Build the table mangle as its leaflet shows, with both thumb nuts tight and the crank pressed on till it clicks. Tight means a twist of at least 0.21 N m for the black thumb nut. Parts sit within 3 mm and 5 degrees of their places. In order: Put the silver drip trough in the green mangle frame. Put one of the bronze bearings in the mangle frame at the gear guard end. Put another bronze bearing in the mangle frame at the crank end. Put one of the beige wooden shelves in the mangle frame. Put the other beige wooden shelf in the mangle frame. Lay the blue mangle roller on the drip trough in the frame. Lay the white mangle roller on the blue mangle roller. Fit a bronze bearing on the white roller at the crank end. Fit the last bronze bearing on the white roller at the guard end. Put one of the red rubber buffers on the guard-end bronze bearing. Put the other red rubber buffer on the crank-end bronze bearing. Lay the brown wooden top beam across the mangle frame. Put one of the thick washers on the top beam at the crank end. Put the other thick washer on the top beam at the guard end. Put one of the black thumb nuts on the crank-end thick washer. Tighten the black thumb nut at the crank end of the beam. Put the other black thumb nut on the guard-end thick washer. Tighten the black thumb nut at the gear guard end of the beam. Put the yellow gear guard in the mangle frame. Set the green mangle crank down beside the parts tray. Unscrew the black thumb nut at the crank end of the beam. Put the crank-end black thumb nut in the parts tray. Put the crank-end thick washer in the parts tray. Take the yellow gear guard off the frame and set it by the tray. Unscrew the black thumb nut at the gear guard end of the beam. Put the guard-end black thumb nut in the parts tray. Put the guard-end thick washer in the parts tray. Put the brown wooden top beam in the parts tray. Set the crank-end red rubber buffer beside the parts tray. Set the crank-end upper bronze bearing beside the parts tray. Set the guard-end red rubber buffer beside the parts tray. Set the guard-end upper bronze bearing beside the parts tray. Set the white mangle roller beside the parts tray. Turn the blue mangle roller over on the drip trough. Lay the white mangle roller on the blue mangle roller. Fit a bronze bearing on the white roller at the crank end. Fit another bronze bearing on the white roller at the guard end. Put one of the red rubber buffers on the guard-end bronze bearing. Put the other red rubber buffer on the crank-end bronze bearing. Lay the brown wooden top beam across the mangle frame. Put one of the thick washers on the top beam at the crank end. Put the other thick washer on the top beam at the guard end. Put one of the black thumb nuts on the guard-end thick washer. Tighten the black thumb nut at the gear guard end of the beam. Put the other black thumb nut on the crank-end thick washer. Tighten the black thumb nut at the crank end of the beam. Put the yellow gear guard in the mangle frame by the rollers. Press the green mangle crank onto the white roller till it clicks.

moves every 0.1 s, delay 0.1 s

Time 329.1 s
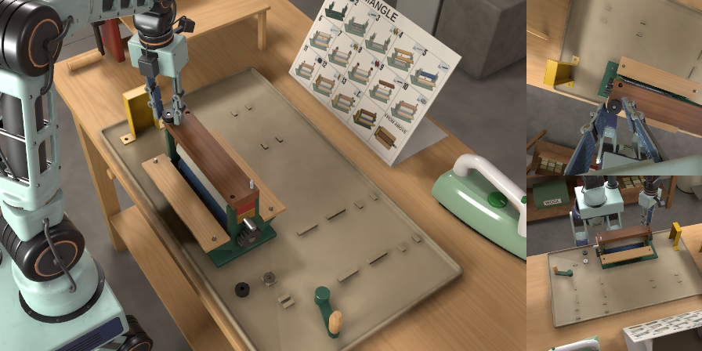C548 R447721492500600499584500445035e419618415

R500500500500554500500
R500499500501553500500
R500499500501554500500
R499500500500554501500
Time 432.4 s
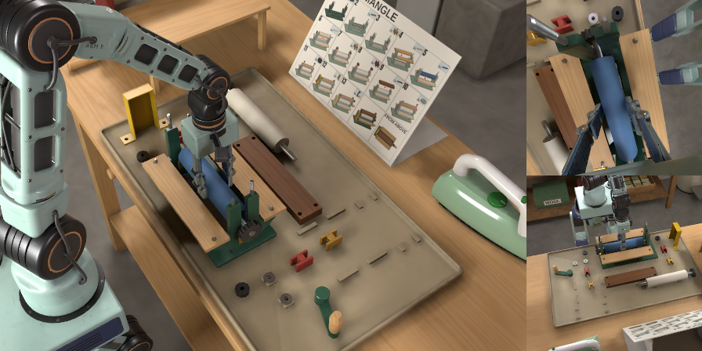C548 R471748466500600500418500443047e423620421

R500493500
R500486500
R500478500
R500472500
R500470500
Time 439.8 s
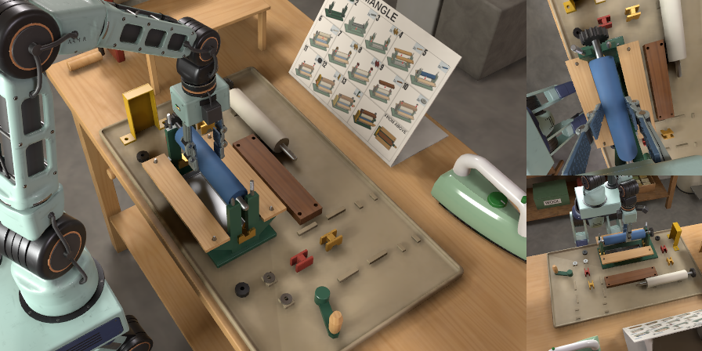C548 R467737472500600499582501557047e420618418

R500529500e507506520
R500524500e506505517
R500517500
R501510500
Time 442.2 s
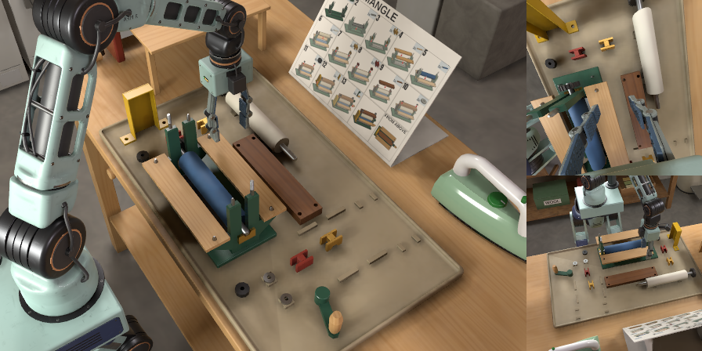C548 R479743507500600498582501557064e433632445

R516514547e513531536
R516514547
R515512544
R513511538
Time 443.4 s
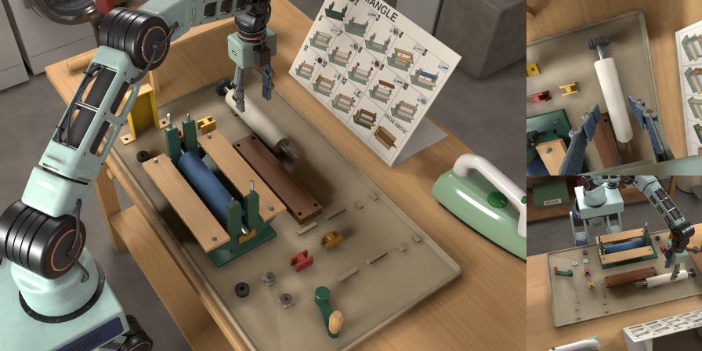C548 R490753538500600499582501557064e444659468

hold
R500507500
R501514500
R501521499500500501500
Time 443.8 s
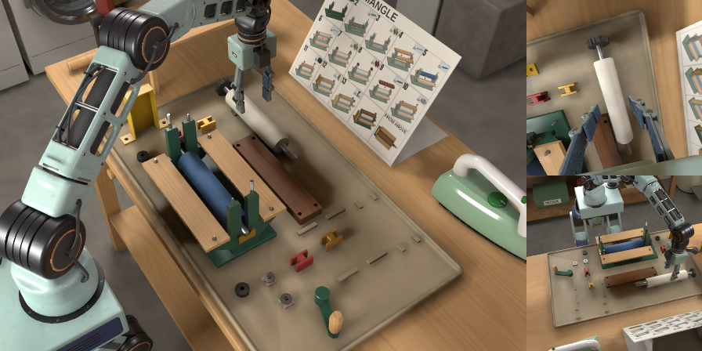C548 R490756538500600499582501557064e444660468

R500523499
R500521500
R500515501
R500509500
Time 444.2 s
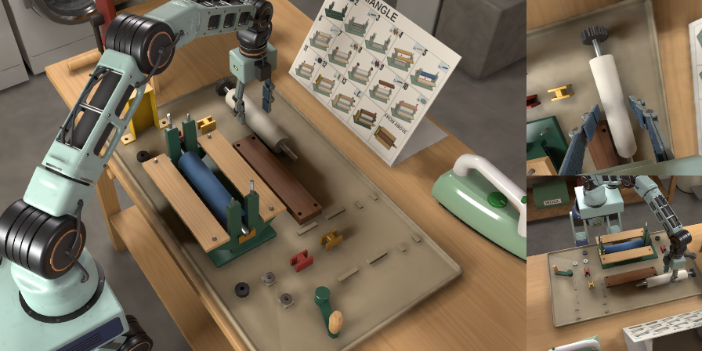C548 R490765538499600499582501557064e445663470

R500504500
R500502500
R500502500
hold
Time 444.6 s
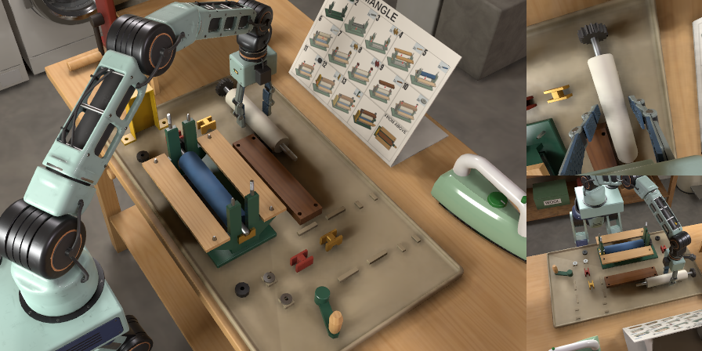C548 R490766538499600499582501557064e445663470

hold
R500500500500500500460
R500500500500500500460
R500500500500500500460
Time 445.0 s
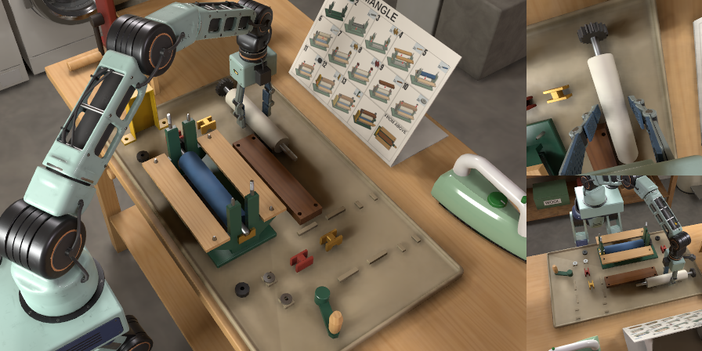C548 R490766538499600499582501557048e446663470

R500500500500500500460
R500500500500500500490
R500500500500500500490
R500499500500500500490
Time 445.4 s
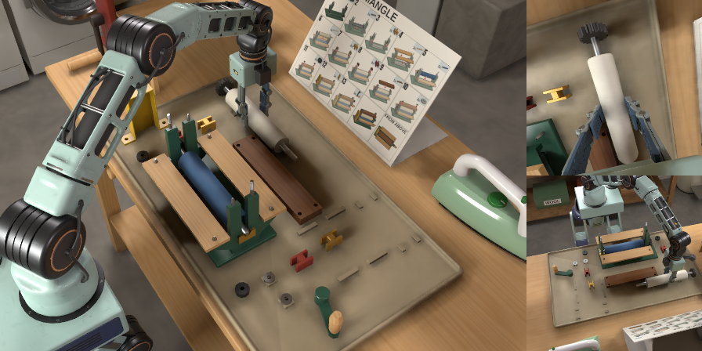C548 R490766538499600499582501557047e446663470

R500494500
R500486499
R500473497
R498463493
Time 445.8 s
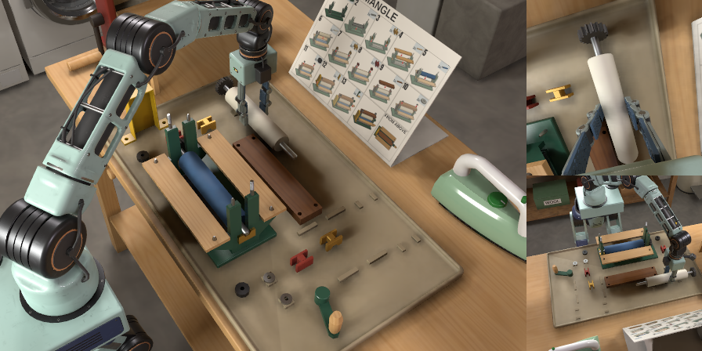C548 R490762537499600499582501557047e445661469

R495455486
R493453478
R490457470e483462475
R488463464
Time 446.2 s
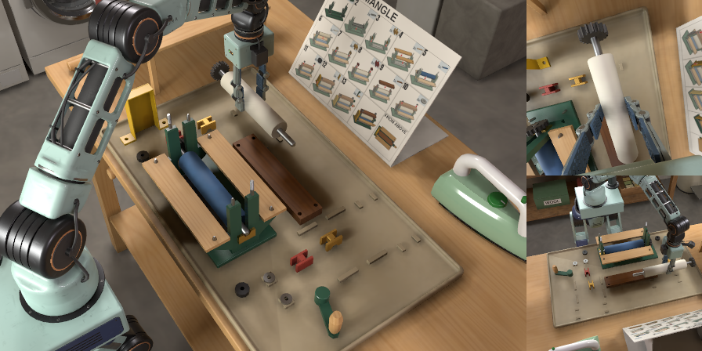C548 R487744528500600500582500557047e440646460

R486466461
R486468458
R486469458
R486469458499501500500
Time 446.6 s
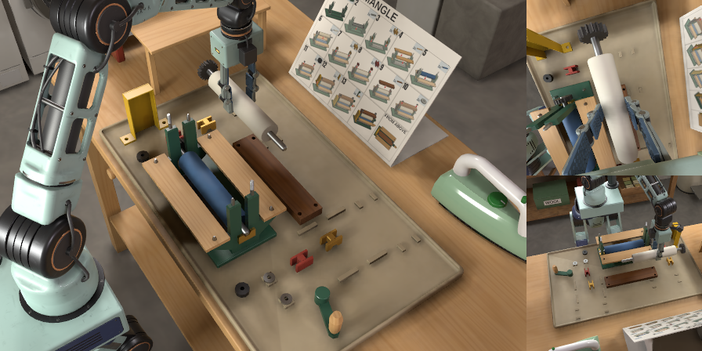C548 R481729509500600500582500557047e432631444

R486469458
R486469459
R486469459
R485469459
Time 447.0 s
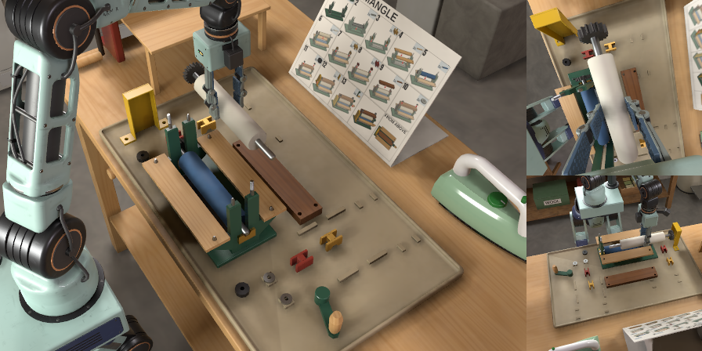C548 R475717491500600500582500557047e424621427

R485469458
R487472459500500501500
R488484464
R491496471
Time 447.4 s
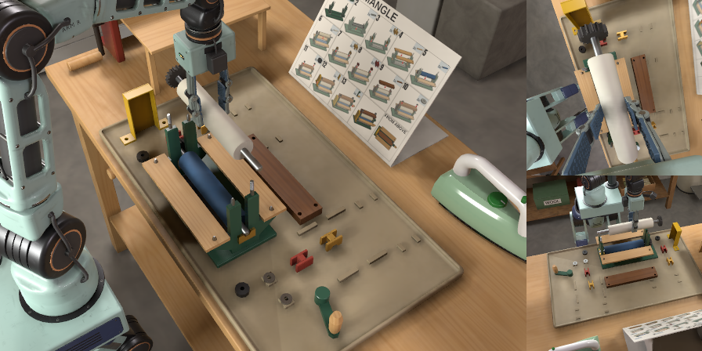C548 R470708476499600501582500557047e415617410

R494505482
R498509493
R499508499
R499504500
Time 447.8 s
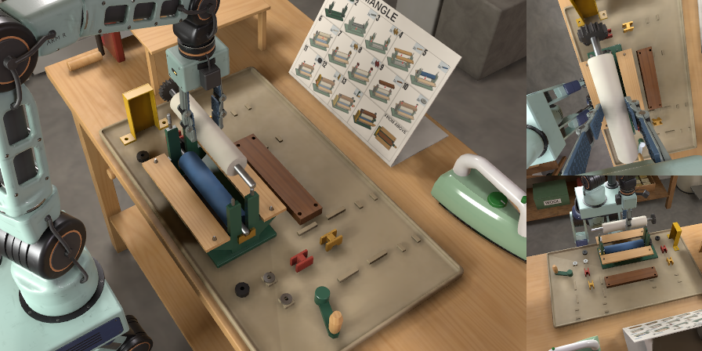C548 R468712471499600500582501557047e414616407

hold
R500499500
hold
hold
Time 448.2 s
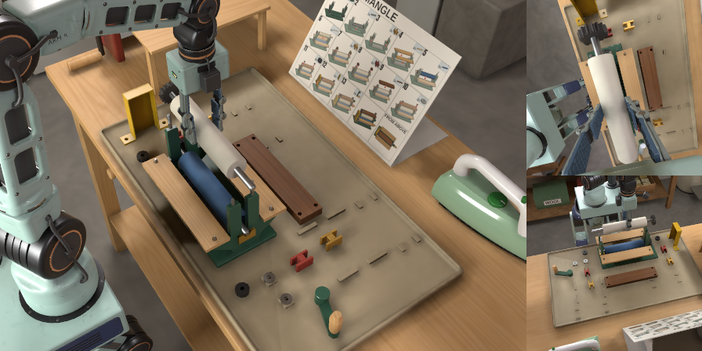C548 R468713471499600500582501557047e414616407

R500497499
hold
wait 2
R500505500
R500514500
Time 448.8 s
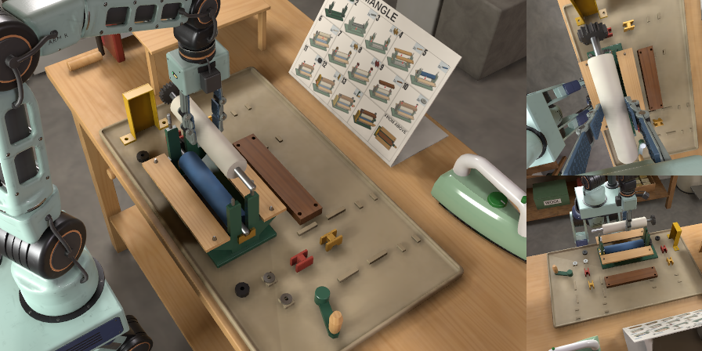C548 R468714471499600500582501557047e414616408

R500524499
R500529499499500499500
R500526499
R500522500
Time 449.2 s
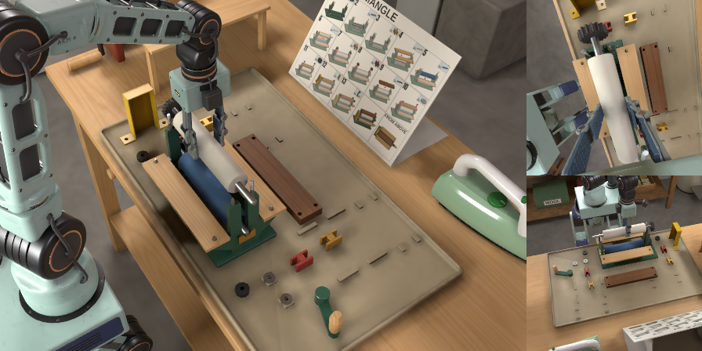C548 R468727471500600499582501557047e417617412

R500521500
R500524499
R500524500
R500521500
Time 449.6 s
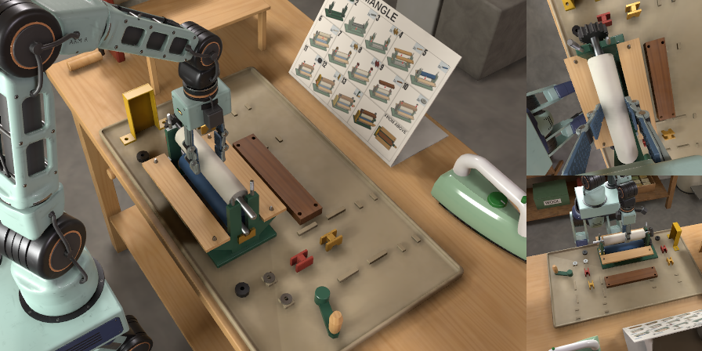C548 R468738471500600499582501557047e420618417

R500514500
R500507500
R500502500
R500500500
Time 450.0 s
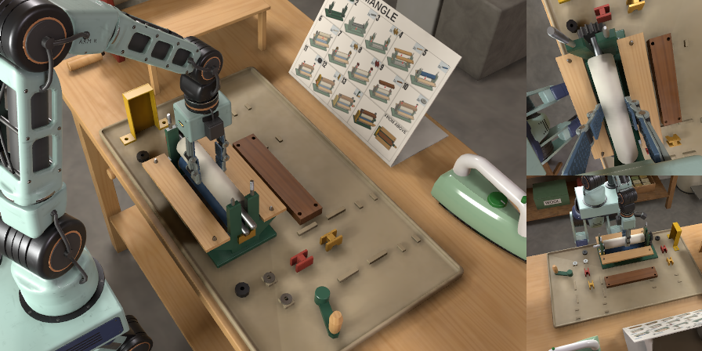C548 R468743471500600499582501557047e421619420

hold
hold
R500501500500500500515
R500501500500500500513
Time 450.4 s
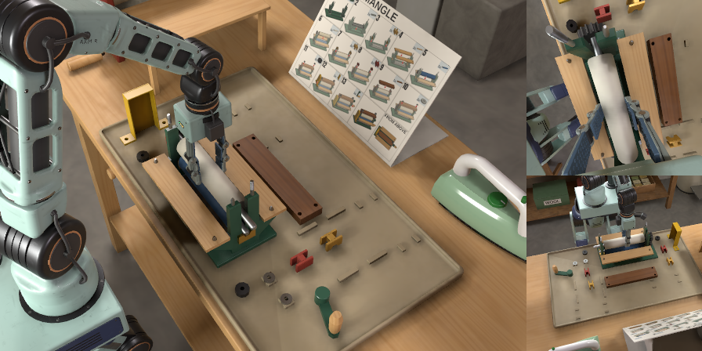C548 R468743471499600500582500557049e421619420

hold
hold
hold
hold
R500495499
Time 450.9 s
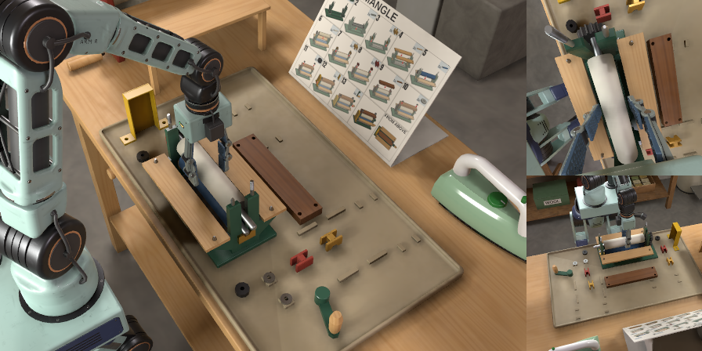C548 R468743471499600500582501557060e422619420

R500485499
R502475499500503500500
R505468498500509500500
R512470495500514500500
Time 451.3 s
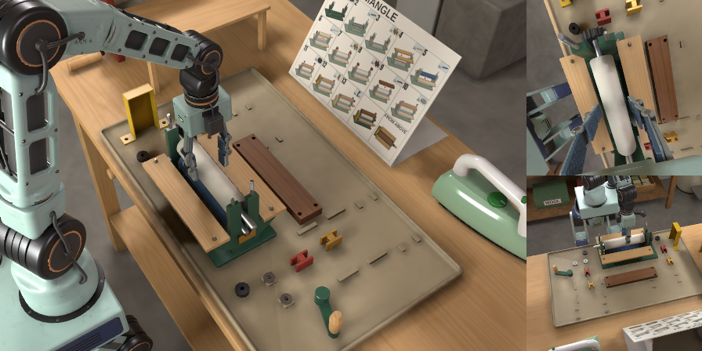C548 R469735471500600500584501554060e419618415

R521478492499517500500
R528489490499518500482
R531500489500519500500
R531508488500519500500
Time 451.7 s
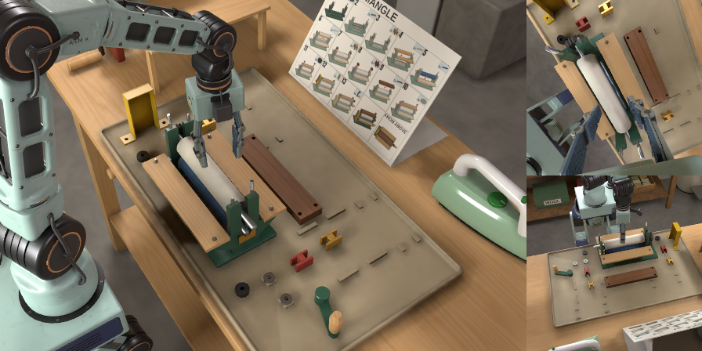C548 R478727467500600499595501531052e421618415

R531512489500519500500
R530513489500518500500e514507516
R530513488500519499500
R530512489500519499500
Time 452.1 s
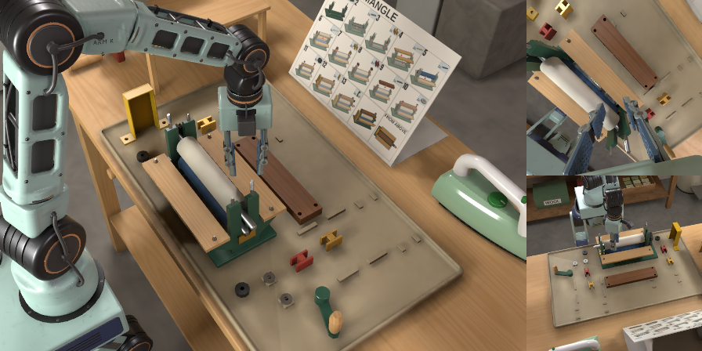C548 R492732462499600499600501503042e427621422

R531512489500519499500
R531513488500518500500
R530513489500518500500
R530512488500519499500
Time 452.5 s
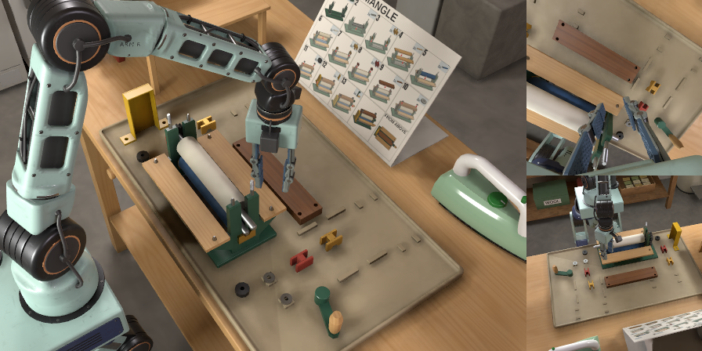C548 R505738457498600499597501475042e436625428

R530512488500519499500
R530513488500519499500
R530513489500518499500
R530513490500518499500
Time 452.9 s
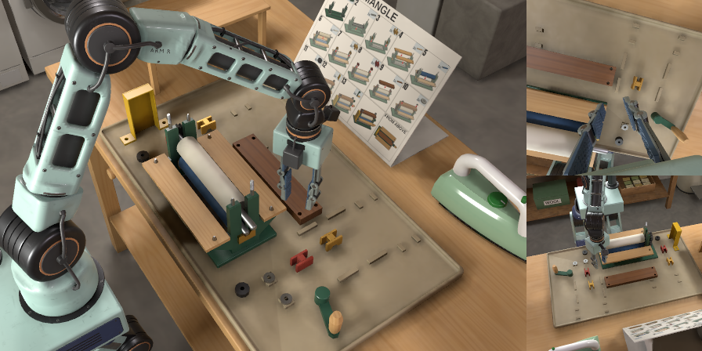C548 R518744452499600499586501448042e446631433

R529514489500519500500
R526518490500518500500
R521521492500517499500
R514520495500514499500
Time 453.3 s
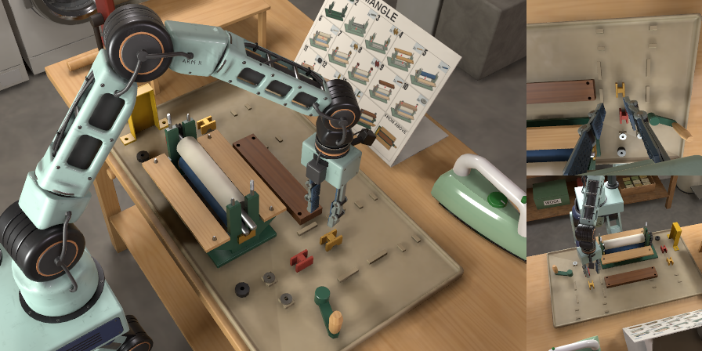C548 R531752448498600499566501425042e456639437

R508516497500511499500
R504512498500507499500e504506507
R501509499
R500505500500501499500
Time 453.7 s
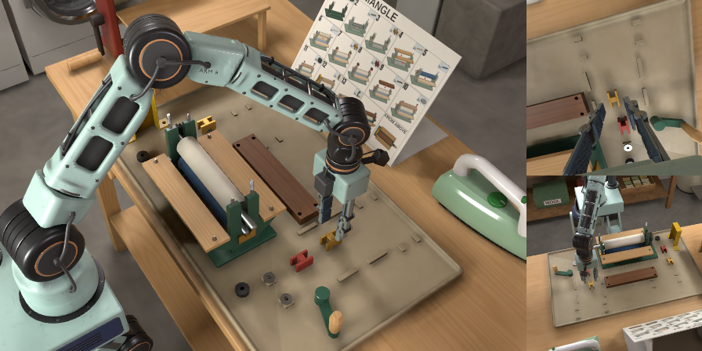C548 R533757447499600499557500418042e459642439

R500503500
hold
R500501501
hold
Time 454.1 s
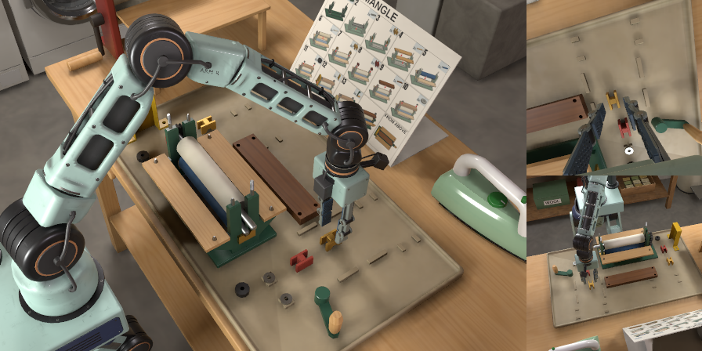C548 R533759447499600499556500417042e459642439

hold
hold
R499507500
R499513501501500501500
R500515501
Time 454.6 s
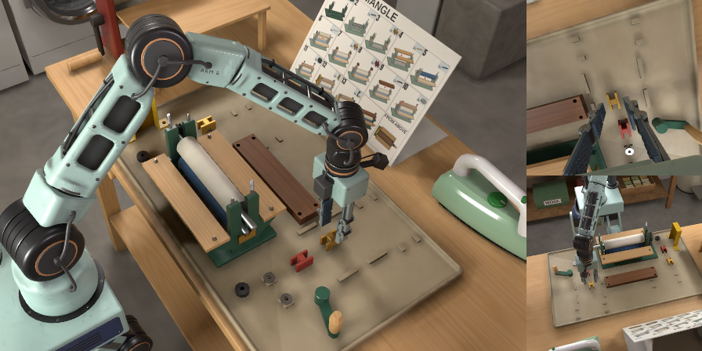C548 R532762447499600500556501417042e460644440

R501512500500499500500
R500509500
R500506500
hold
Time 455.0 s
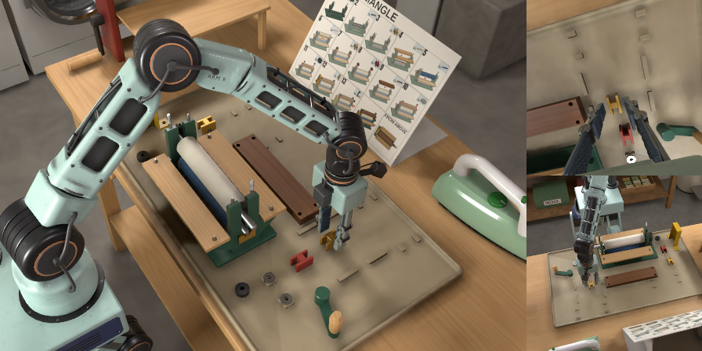C548 R533765447498600500557501418042e462646440

R500501500
R500501500501500500460
R500500500500500500460
R500500500500500500460
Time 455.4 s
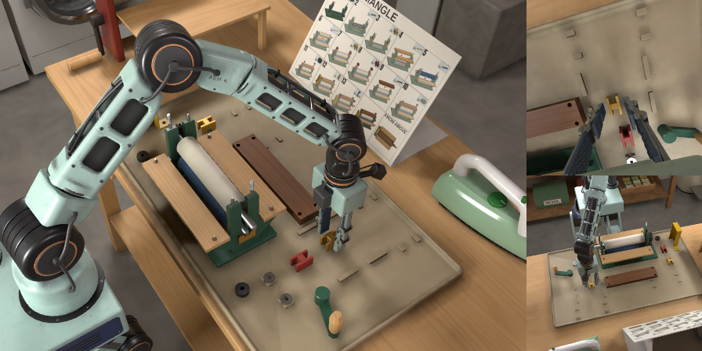C548 R533766447498600500557501418035e462646440

R500500501500500500465
hold
hold
R500499500
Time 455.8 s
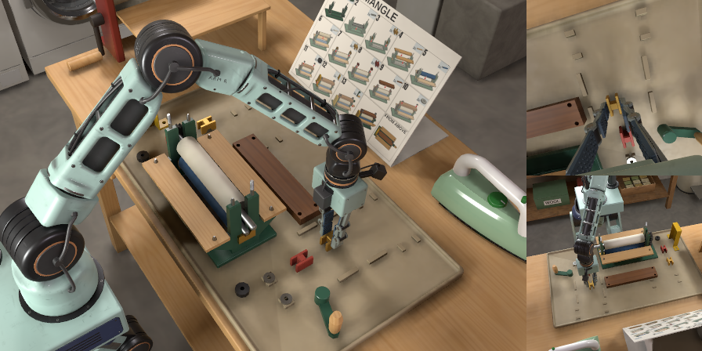C548 R533766447498600500557501418025e462646440

R500494500
R500487500
R500477500
R499468500
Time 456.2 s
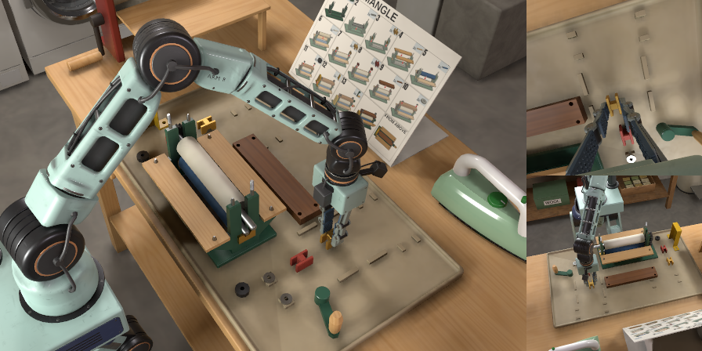C548 R533761447498600500557501418025e460643439

R498458500
R494453499
R489451499
R483453499e474480490
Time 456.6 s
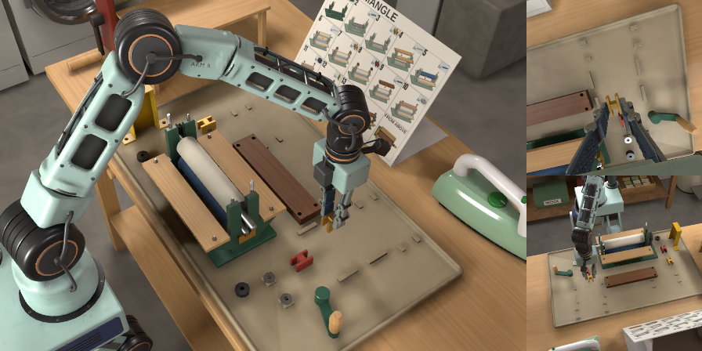C548 R531744447499600500557501418025e452635435

R477455498e470479488
R471457498
R468461497
R466462497
